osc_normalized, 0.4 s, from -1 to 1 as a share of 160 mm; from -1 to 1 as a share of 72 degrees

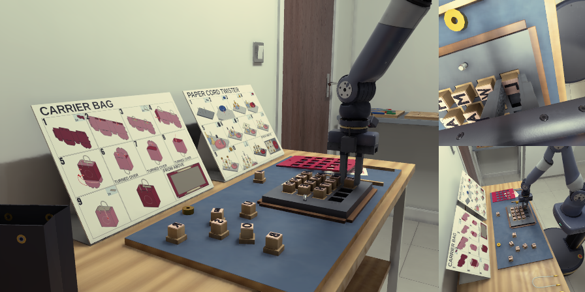R 389 -165 57, 0 -1 -100, -100 0 0, 22. Base. Camera 154 784 337, 54 -82 -20, -84 -55 -1

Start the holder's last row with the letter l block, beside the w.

[0.005, -0.002, 0.002, 0.000, 0.000, 0.000, 0.33, 0.000, 0.000, 0.000]
